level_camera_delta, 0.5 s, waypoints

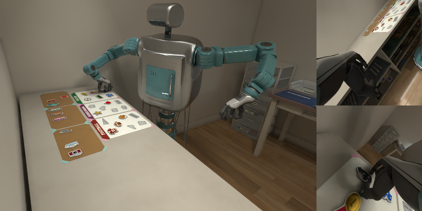R -364 537 1355, 0 100 0, 84 0 54, 16, tips 18 26 107, 18 69 108, 6 45 62. L 358 403 767, 0 100 0, 95 0 33, 28, tips 16 -17 107, 16 -76 107, 6 -44 75. Base. Camera 535, 3 41 91, 100 -7 0

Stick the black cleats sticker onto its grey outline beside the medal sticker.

R485490489500500500504t499497500i499502500m500498510 L500500500500500500501t500500499i500500500m500500500 B500500500
